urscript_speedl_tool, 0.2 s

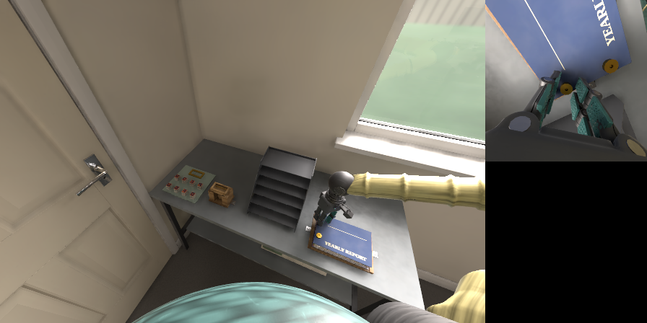R 349 741 433, 0 100 0, -95 0 -32, 30. Base. Head -11 43. Camera 803, 0 68 73, 100 0 0

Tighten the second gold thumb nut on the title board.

speedl(in_tool([0.000, 0.002, -0.001, 0.00, 0.00, -0.23]), a=5)
rq_move(187)
set_base([0.000, 0.000, 0.00])
set_head([0.00, 0.00])
